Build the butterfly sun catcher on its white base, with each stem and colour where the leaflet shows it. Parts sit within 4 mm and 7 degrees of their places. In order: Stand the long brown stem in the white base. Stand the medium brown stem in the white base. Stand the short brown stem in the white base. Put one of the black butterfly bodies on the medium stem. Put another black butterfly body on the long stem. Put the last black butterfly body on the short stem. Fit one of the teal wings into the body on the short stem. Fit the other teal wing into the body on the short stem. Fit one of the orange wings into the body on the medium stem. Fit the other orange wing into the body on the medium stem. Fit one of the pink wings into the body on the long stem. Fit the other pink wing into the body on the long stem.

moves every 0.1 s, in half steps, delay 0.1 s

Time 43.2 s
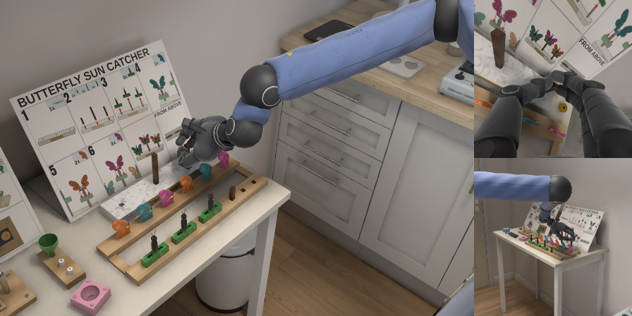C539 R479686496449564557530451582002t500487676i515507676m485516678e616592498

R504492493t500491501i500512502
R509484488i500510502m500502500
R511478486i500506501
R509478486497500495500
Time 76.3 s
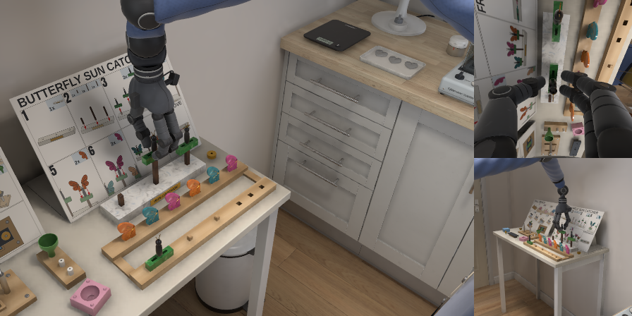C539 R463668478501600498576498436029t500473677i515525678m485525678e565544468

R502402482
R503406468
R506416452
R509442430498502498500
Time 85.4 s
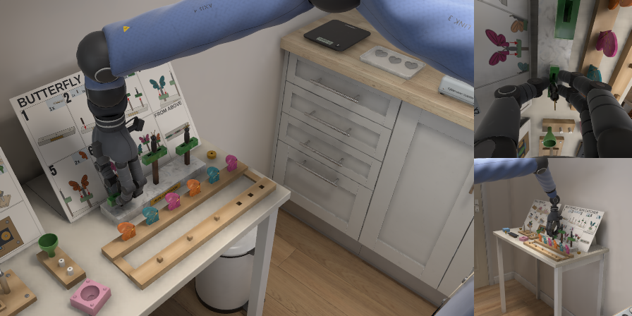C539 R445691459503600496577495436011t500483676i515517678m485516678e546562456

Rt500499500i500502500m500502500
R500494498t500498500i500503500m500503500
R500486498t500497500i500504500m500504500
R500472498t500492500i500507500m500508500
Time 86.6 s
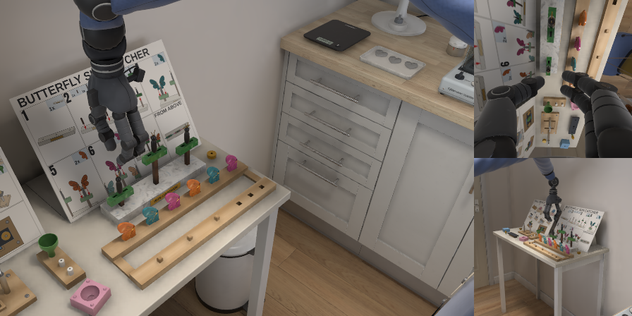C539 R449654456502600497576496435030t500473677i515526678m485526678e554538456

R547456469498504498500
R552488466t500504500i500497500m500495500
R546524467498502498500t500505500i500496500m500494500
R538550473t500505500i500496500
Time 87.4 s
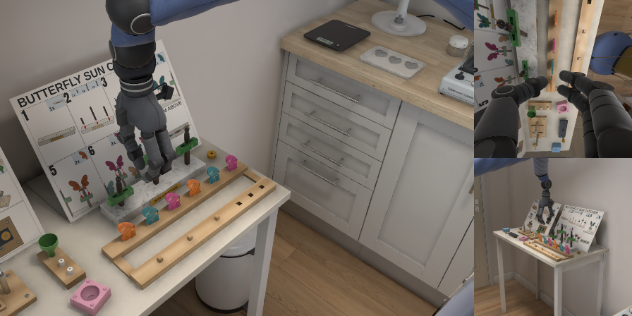C539 R463666447504600496574494433018t500479676i515520678m485519678e562542465

R506572493t500500501m500501500
R503568497500502500500m500501500
R502554498
R500534498
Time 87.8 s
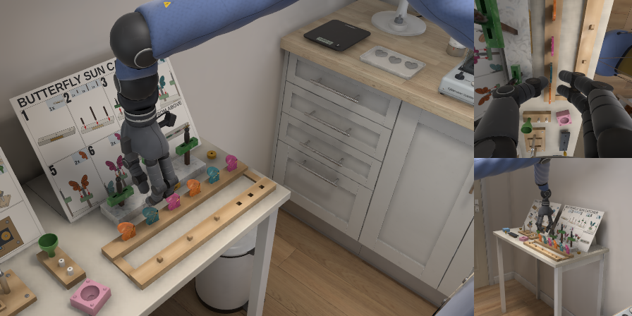C539 R464680447504600496573494432017t500479677i515520678m485519678e560551467

R501514496
R501502496
hold
hold
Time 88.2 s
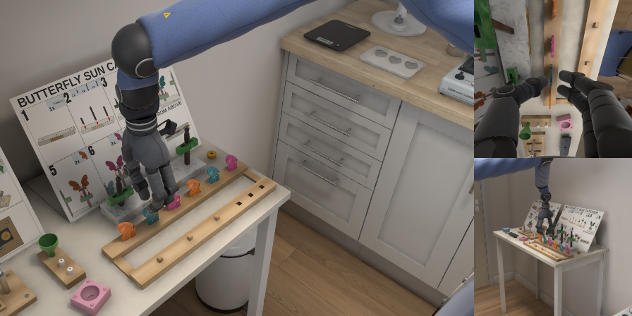C539 R464682446504600496573494432017t500479677i515520678m485519678e560553467

R498510498
R498522500500500498500
R498534500498498498500
R498538500498498498500t500505499i500497500m500496500
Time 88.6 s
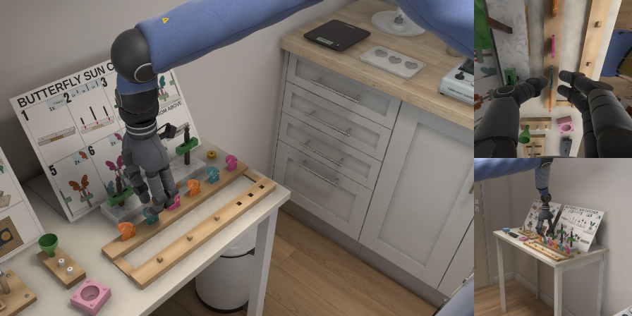C539 R464687447505600495574493433017t500479677i515520678m485519678e558556467

R500534498t500506499i500496500
R501526496t500506500i500496500m500495500
R501514496t500504500i500496500m500495500
Rt500504500i500496500m500495500
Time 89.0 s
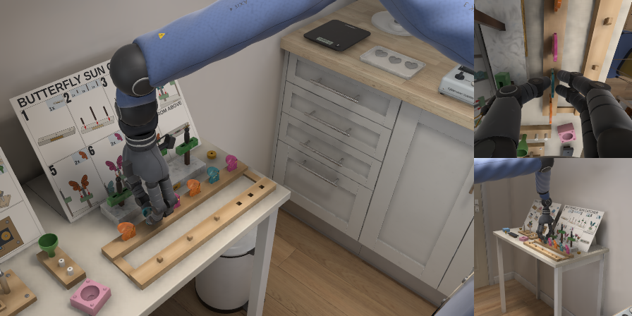C539 R464693447506600495574492433006t500486677i515515678m485514678e557560467

Rt500505500i500496500m500495500
Ri500496500m500495500
Rt500501500i500499500m500499500
R500496498t500504497i500497498m500496498
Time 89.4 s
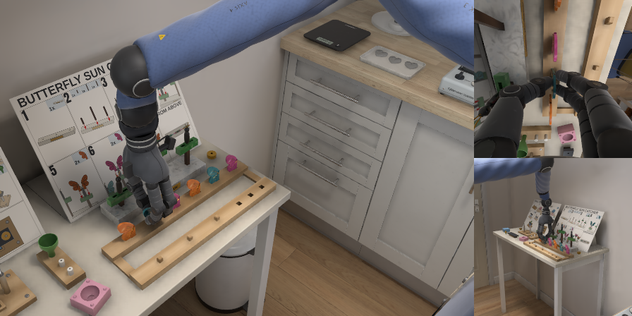C539 R464693447506600495574492433002t500488677i515513678m485511679e557560467

R500486498t500509495i500494497m500493496
R498474498500504500500t500512495i500492497m500491496
R498470498502518500500t500511495
R500472500502536498500e505496503
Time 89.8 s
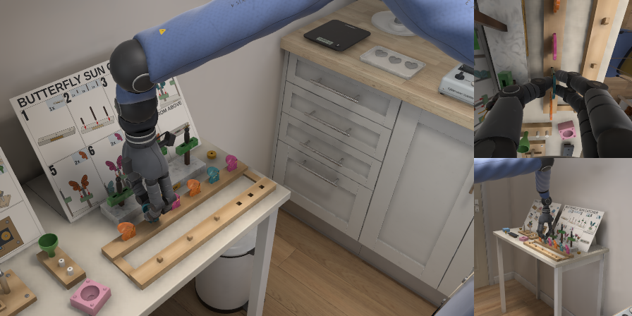C539 R464689447505600495570493429000t500489676i515512678m485510678e558558467

R500470502502558498500i500492497
R497466505504576501500
R496468509504584501500
R493468513504586499500e507510508
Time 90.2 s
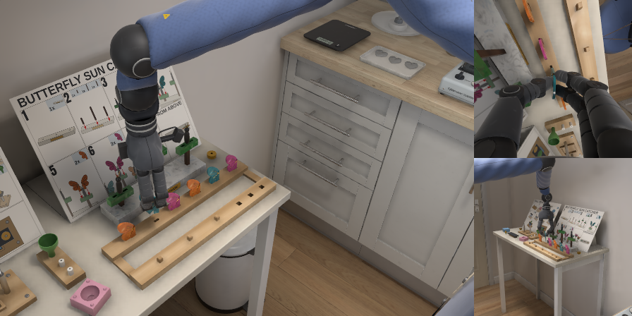C539 R463683448503600495526495403000t500489676i515512678m485510678e562560470

R490468518504588499500e499486496
R486468519506588499500e496470489
R484470525506588499500e494476489
R484472529504588501500e490480488
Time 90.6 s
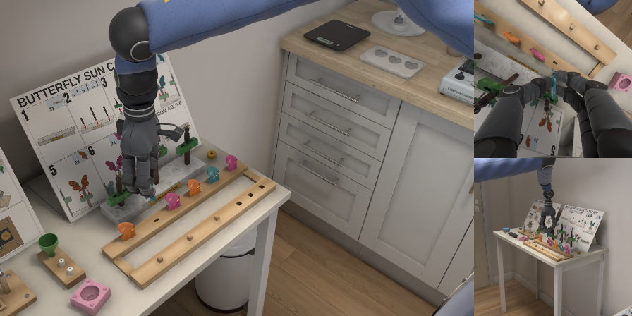C539 R461676453501600498461498408000t500489676i515512678m485510678e562555469

R483474533504586501500e494488491
R483474533503586503500e493498494
R484482527502586502500e495498495
R484486525501582504500e496506499
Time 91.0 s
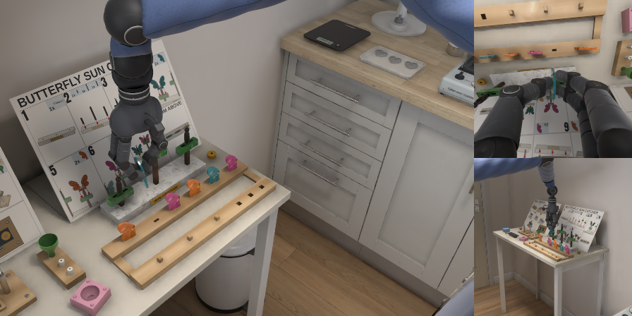C539 R457672461500600499414499450000t500489676i515512678m485510678e561552468

R486490519501572504500e497520503
R489494514501560504500e496514501
R492500509502550502500e493502494
R493500505502546502500e491504494
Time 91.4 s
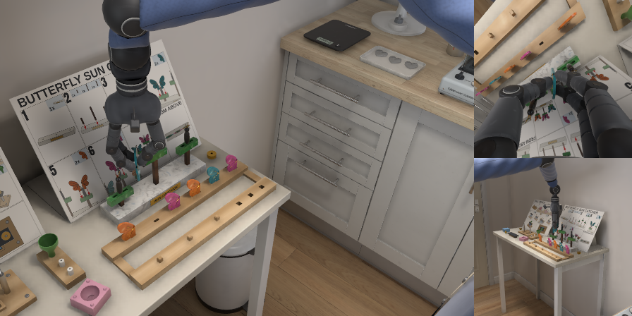C539 R454671465498600500400498494000t500489676i515512678m485510678e561553468

R493502503502542502500
R493504503502540502500
R493506503500544502500
R494508501500548502500e493512496
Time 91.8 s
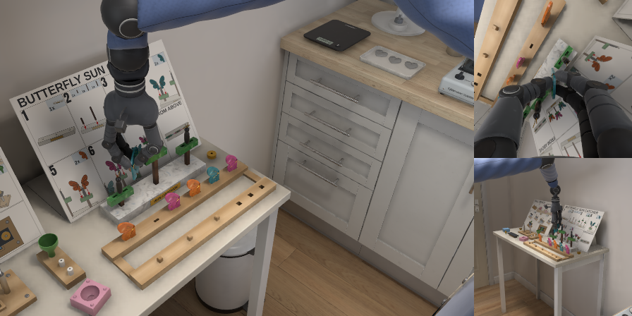C539 R453672466497600501404497527000t500489676i515512678m485510678e561557469

R495514497501554504500e489504494
R493516494501558504500e487516495
R495516495502548502500
R497512495500534502500
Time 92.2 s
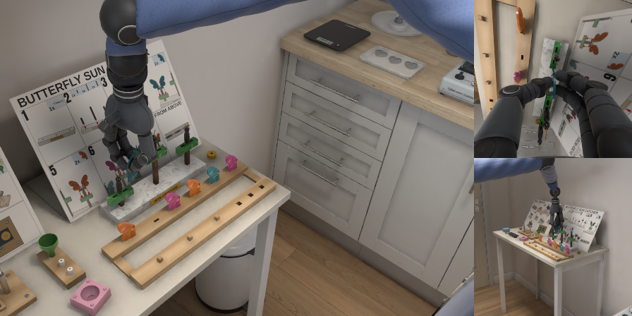C539 R452676466496600503421495561000t500489676i515512678m485510678e559559468

R499504496500518502500
hold
hold
hold
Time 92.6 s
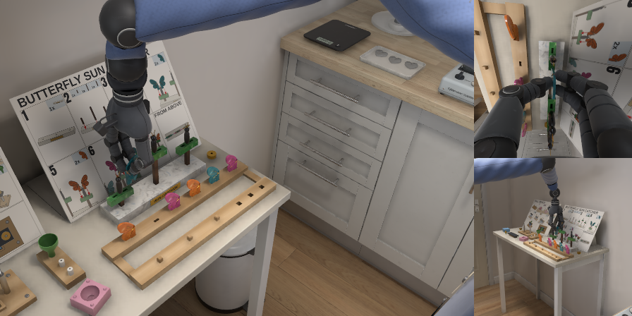C539 R451677466495600503426494567000t500489676i515512678m485510678e560561469

R500498498
R499500496
R497502493502498500500
R494502489502496500500
R495504487502496502500
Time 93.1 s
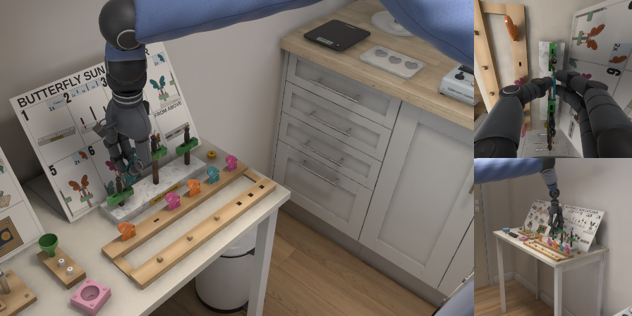C539 R451677465495600504425494566000t500489676i515512678m485510678e559561469

R495504487502496502500
R494504489502496502500
R496502491502496502500
hold
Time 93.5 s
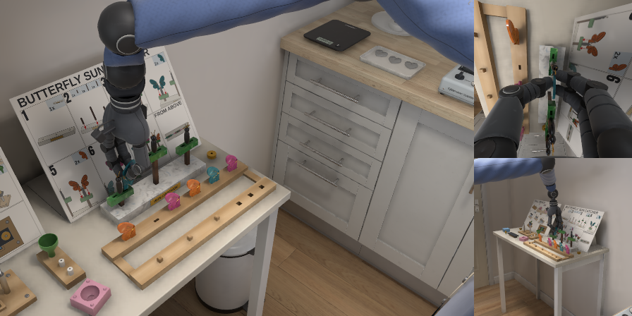C539 R450679463493600505424492564000t500489676i515512678m485510678e559562469

hold
R498496498
hold
hold
R498498498502500500500
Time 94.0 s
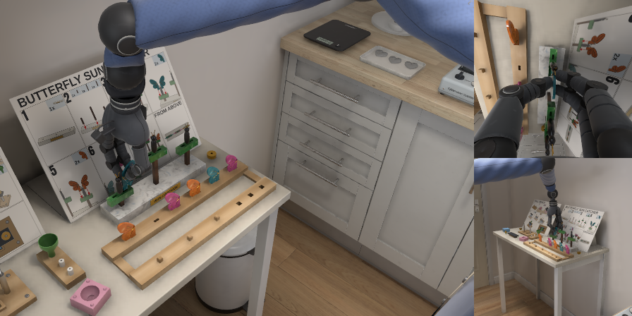C539 R449679463493600505423492564000t500489676i515512678m485510678e559562469

hold
hold
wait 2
R498500498
R498504498
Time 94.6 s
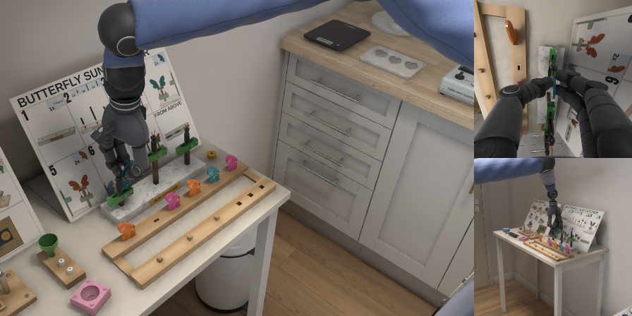C539 R449679463493600506423491564000t500489676i515512678m485510678e559562468

R498504498
R500504498
R500504498502500502500
R500504498
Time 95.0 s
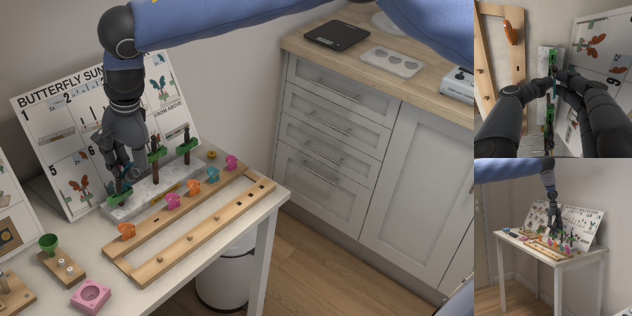C539 R449680463492600506423490564000t500489676i515512678m485510678e559563469

R503506497501498504500
R503508497499496504500
R503508497
R500504498500498502500
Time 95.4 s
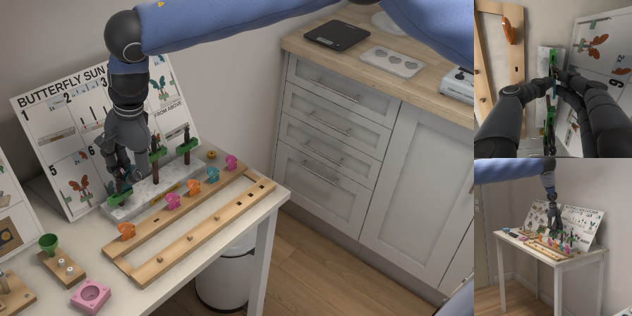C539 R449682463490599506423489562000t500489676i515512678m485510678e561564470

hold
hold
hold
Rt500507497i500494498m500494498
R500496498t500502499i500498499m500498499
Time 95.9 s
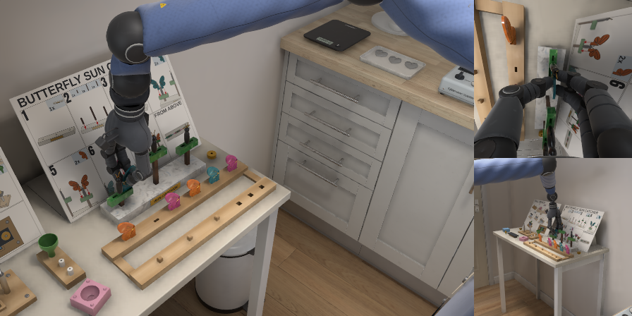C539 R449683463489599505422488562000t500489676i515512678m485511678e561564471

Rt500499500i500501500m500501500
R501494496t500498500i500502500m500502500
R501486496t500497500i500503500m500503500
R500472498t500496500i500504500m500504500e499484496
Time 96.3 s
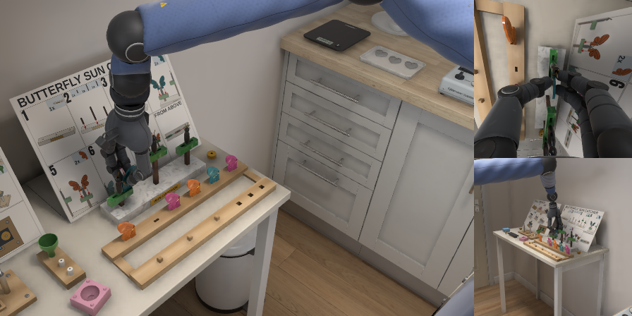C539 R450681463490599505422488562004t500486676i515514678m485513678e562564471

R502446498t500493500i500506500m500506500e501466494
R506420499498502498500i500504500m500505500
R518406504
R531406509498502498500m500502500
